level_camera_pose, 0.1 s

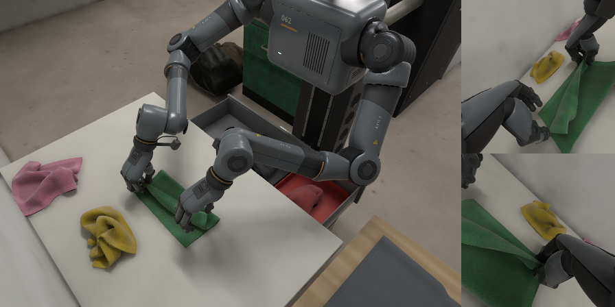R -254 804 597, 8 99 9, -65 12 -75, 0, tips 17 44 121, 24 56 125, 6 56 124, -13 51 121. L -89 746 464, 1 100 1, 89 -1 46, 42, tips 17 -17 123, 26 -76 125, 6 -77 124, -15 -77 121. Base. Camera 953, 0 74 67, 100 0 0
R436701399508599509435512425000t500500500i500500500m500500500r500500500 L478687366501600501589499546042t500500500i500500500m500500500r500500500 B500500500

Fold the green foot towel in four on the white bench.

Rt504523488i499482492m500492497 L479683365500600500589500545048t500504500i500496500m500496500r500496500
